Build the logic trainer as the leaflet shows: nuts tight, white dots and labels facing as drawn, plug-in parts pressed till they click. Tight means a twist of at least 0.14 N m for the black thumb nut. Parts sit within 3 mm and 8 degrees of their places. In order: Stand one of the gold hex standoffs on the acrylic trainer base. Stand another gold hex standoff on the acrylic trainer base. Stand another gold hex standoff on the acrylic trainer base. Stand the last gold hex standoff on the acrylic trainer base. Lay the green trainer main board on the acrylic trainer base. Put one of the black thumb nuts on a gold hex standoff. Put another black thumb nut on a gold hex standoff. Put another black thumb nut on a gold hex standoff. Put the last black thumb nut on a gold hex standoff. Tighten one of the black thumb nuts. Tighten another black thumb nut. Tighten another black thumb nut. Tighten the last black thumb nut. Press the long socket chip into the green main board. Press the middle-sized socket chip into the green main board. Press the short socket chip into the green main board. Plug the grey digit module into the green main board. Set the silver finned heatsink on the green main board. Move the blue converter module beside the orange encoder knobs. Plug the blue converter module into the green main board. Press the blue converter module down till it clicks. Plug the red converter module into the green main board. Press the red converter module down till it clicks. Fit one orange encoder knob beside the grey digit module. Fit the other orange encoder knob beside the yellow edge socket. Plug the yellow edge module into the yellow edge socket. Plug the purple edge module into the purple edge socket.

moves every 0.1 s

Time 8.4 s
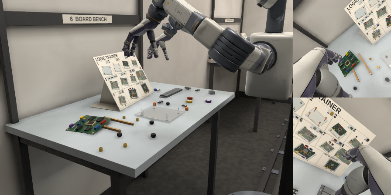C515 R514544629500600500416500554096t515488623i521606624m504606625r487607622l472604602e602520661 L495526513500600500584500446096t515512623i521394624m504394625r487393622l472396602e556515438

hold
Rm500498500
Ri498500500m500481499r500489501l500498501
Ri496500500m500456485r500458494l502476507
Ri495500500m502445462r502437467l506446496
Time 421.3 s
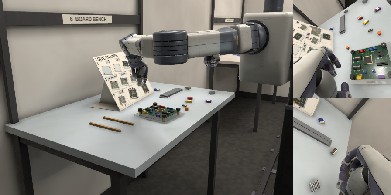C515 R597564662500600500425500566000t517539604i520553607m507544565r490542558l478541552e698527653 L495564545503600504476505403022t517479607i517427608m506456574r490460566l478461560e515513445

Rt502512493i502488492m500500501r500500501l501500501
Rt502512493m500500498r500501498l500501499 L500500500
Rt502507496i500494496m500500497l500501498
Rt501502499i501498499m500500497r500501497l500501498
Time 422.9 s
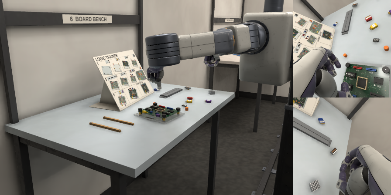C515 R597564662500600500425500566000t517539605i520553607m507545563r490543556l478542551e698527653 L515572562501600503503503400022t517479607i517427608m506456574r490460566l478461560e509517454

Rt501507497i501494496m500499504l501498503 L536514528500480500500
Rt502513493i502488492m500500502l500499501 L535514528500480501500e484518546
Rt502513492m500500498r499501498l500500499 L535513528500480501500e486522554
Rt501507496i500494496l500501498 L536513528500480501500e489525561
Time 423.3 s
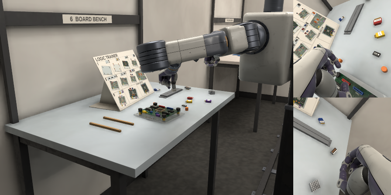C515 R597564662500600500425500566000t517541604i520551606m507544566r490542559l478541553e698527653 L529578573500600503530503405022t517479607i517427608m506456574r490460566l478461560e503524472

Rt501502499i501498499m500500497r500501497l500501498 L536515529500480500500
Rt501498501i501502501m500500497l500501498 L536518529500480500500
Ri500502501m500501500r500500499l501500500 L534524527499481500500
Rm500500503r500499502l501499502 L531529524499483501500
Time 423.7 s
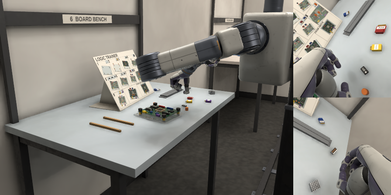C515 R597564662500600500425500566000t517540605i520553607m507544562r490543556l478542551e698527653 L544585585499600502555503417022t517479607i517427608m506456574r490460566l478461560e503538499

Rt500503498i500497498m500500504r500499503l501499503 L522530516500487501500e516528540
Rt501509494i502491494 L511528507500492501500
Rt502513492i503488492m500500499r500501500l500501500 L502519501500496500500
Rt502509495i503491495m500500497r500501497l500501498 L500509500
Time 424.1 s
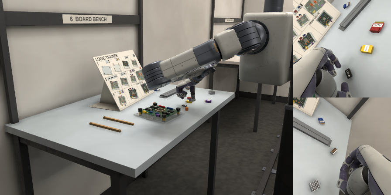C515 R597564662500600500425500566000t517541604i519551606m507544566r490542559l479541553e698527653 L550596589498600502566503425022t517479607i517427608m506456574r490460566l478461560e508547509

Rt501504498i502496498
Rt501499501i501501501m500500497l500501498 L500500500500500500500
Rt500498501i500502501m500501499l500500499
Rt500498501m500500502r500500501l500499501
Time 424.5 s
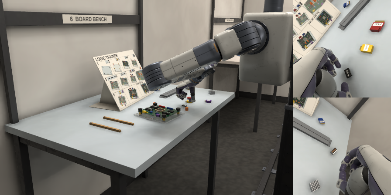C515 R597564662500600500425500566000t518540605i520553607m507545562r490543556l478542551e698527653 L550596589498600502566503425022t517479607i517427608m506456574r490460566l478461560e508547509

Rt500500499i500499499m500500504r500499503l501499503 L500500500
Rt501507496i502493496m500499504l501499503 L498503503
Rt502513493i503488492m500500501r500500501l501500501 L495508506500499500500
Ri501489493m500500498r499501498l500501499 L495512507
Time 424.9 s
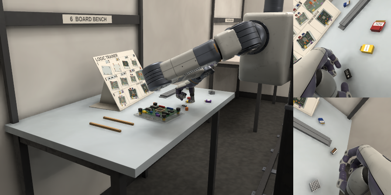C515 R597564662500600500425500566000t517541604i522551606m507544566r490542559l479541554e698527653 L549598590498600502566503425022t517479607i517427608m506456574r490460566l478461560e508548509

Rt501507497i499494497m500500497l500501498 L496514506
Rt501502499i501498499m500500497r500501497 L498515503
Rt501498501i500502501m500500497l500501498 L499515501
Ri500502501m500501500r500500499l500500499 L500511500
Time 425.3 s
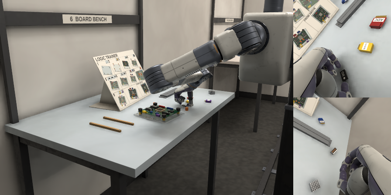C515 R597564662500600500425500566000t517541604i520552607m507544562r490543556l478542551e698527653 L548604592498600502567502426022t517479607i517427608m506456574r490460566l478461560e510550509

Rm500500503r500499502l501499502 L500505500
Rt501503498i501497498m500500505r500499504l501498503
Rt502509495i502491494m500499503r500499503
Rt502513492i502488491m499500500r499500500l500501500
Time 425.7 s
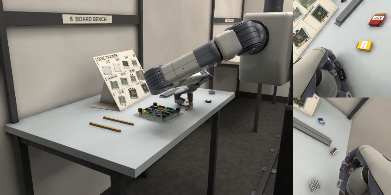C515 R597564662500600500425500566000t517541604i519551606m507544566r490542559l479540554e698527653 L548605592498600502567503426022t517479607i517427608m506456574r490460566l478461560e510551509

Rt502509495i503492495m500500497r500501497l500501498 Lt501495500i501505500
Rt501504498i502496498
Rt500498501i500501501m500500497r500501498l500501498 Li500505500
Ri500502501m500501499 Li500505500
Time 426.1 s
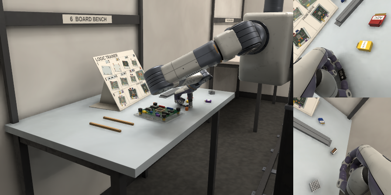C515 R597564662500600500425500566000t517541604i520552607m507544563r490543556l478542551e698527653 L548605592498600502567503426016t517475607i517432608m506456574r490460566l478461560e510551509

Rt500498501m500500502r500500501l501499501 Lt500499500i501505500
Ri500500499m500500504r500499503l501498503 Lt500498500i501505500
Rt501506497i501493496m500499504 Lt500497500i501505500
Rt502513493i503488493m500500501l500500501 Lt500500499i500501499
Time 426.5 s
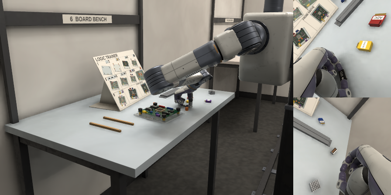C515 R597564662500600500425500566000t517540605i520552606m506544566r490542559l479540553e698527653 L548605592498600502567503426012t517473607i518437609m506456574r490460566l478461560e510551509

Rt502513493i503489493m500500498r500501498l500501499 Lt500498498i500503498m500500499r500500499l501500499
Rt501508496i501494497m500500497l500501498 Lt500495498i500505497m500500497r500500497l501500497
Rt501502498i501498499m500500497r500501497l500501498 Lt500495498
Rt500499500i500502501m500500497l500501498 Lt500495499i501506498m500500497r500500497l501500497
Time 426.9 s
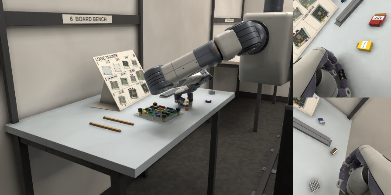C515 R597564662500600500425500566000t517540605i519551606m507544564r490543557l478541552e698527653 L548605592498600502567503426010t517472606i518437608m506456572r490460563l479461557e510551509

Rt500499500m500501500r499500500l501500500 Lm500500497r500500497l500500498
Rt500499500m500500503r500499502l501499502 Li501507497m500500497l500500498
Rt501503498i501497498m500500504r500499503l501499503 Lm500500497r500500497l500500498
Rt502510494i502491494
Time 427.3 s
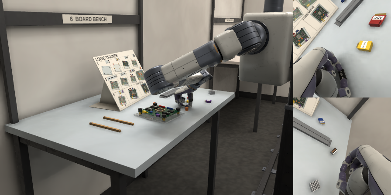C515 R597564662500600500425500566000t517539605i520552607m507544565r490542558l479541553e698527653 L548605592498600502567503426010t517471607i518437608m507456568r490460560l479460555e510551509

Rt502513492i503488492m499500500r499500500l500500499 L500494500500501500500m500500497r500499497l500499498e497494501
Rt501510495i502491495m500500497r500501497 L500485500500503500500e494488501
Rt501505497i502495497l500501498 L499480500500509500500t500496497m500500497r500499498l500499498
Rt501501500i501499500m500500497l500501498 L499481500500515500500
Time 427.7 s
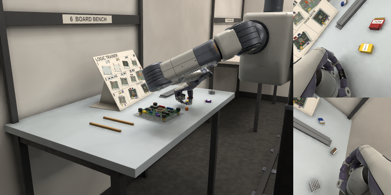C515 R597564662500600500425500566000t517540605i520552607m506544564r490543557l478541552e698527653 L548600592498600502562503422010t517471607i518437608m507456565r490459558l478459553e508547509

Rt500499500i500501500m500501499 L499484499500519500500
Rm500500502r500499501l501500501 L499485497500520500500m500499499r499499499l500499499
Ri499500500m500500503r500499503l501499502 L498486496500520500500
Rt501504498i501496498m500499504r500499503l501499503 L497486496500520499500
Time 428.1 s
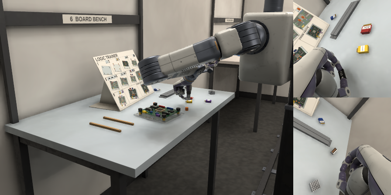C515 R597564662500600500425500566000t517539605i520553607m506544565r490542557l479541552e698527653 L547594591498600502539503408010t518471606i518437608m507455563r490458556l478458551e504539502

Rt502510495i502491495 L497487495500521499500t500497498r500499499e491476481
Rt502513492i502488492m500500499r500500499l500500499 L496488493500521499500
Rt501508496i501492496m500500497r500501497 L495489492500520500500
Rt500502499i501498499l500501498 L495490492500520500500
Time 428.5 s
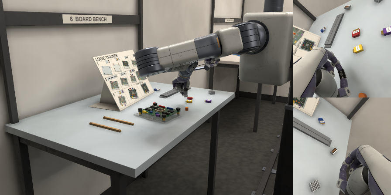C515 R597564662500600500425500566000t518541604i521551606m506544565r490542558l478541552e698527653 L546589588499600502511502401010t518471606i518437608m507455563r490458556l478458551e501530494

Rt500499501i499502501m500500497r500501498l500501498 L495492491500521499500
Rm500501500r499500500l500501500 L494493491500521499500
Rt500499500m500500502r500499502l501499502 L494494490500521500500
Ri500499499m500500504r500499503l501499503 L494495490500520500500
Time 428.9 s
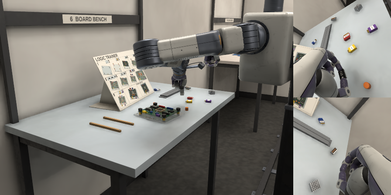C515 R597564662500600500425500566000t517540605i520553607m506544564r490542557l478542552e698527653 L543586584500600502481502402010t518471606i518437608m507455563r490458556l478458551e500523488

Rt501506496i501493496r500499503 L494496490500520500500e499482492
Rt502512493i503489492m500500501r500500501 L494496490500520499500e499483492
Rt502512493i502489493m500500498r500501498l500501498 L494497490500521500500
Rt501507496i501494496m500500497 L494498490500521500500
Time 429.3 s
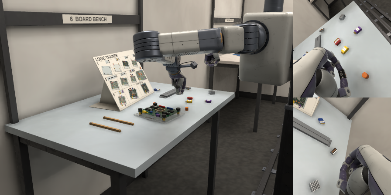C515 R597564662500600500425500566000t517541604i519551606m506544566r490542559l479541553e698527653 L541584580501600502455503411010t518471606i518437608m507455563r490458556l478458551e499516484

Rt501502499i501499499r500501497 L494499489500521500500
Rt500498501i500502501m500500497r499501498l500501498 L494499489500521499500
Rm500501500r500500499l500500499 L494499489500521500500
Rm500500502r500499502l500499502 L494500490500521500500
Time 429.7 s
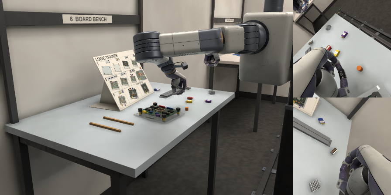C515 R597564662500600500425500566000t517539605i520553607m506544563r490543556l478542551e698527653 L539584576502600502431503428010t518471606i518437608m507455563r490458556l478458551e500517482

Rt501503498i501497498m500500504r500499503l501498503 L494500490500521500500
Rt502509495i502491494 L494500490500521500500
Rt503513492i503488492m500500501r499500500l501500500 L494500489500521500500
Rt501509495i502492495m500500497r500501497l500501498 L494500489499521500500
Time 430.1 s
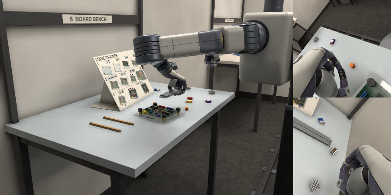C515 R597564662500600500425500566000t517541604i519551606m506544566r490542559l479540553e698527653 L536584571502600502413503451010t518471606i518437608m507455563r490457556l478458551e500519483

Rt501504498i502496498 L494501490499521500500e499500510
Rt500499501i501501501l500501498 L494501490500521500500e499499510
Rt500498501i500502501m500501499 L494502490500520500500e499499509
Rm500500501r500500501l500500501 L494502489500520500500
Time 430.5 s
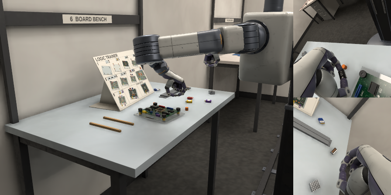C515 R597564662500600500425500566000t517540605i520553607m506545563r490543556l478542551e698527652 L534584567503600501402503479010t518471606i518437608m507455563r490457556l478458551e499519486

Ri499500500m500500503r500499503l501499502 L494502489499521500500
Rt501507497i501493496m500499504r500499503l501499503 L494503489499521500500
Rt502512493i503488492m500500502r500500501l501499501 L494504489500521500500
Rt502513492i502489492m500500498r500501499l500501499 L493504489500520500500
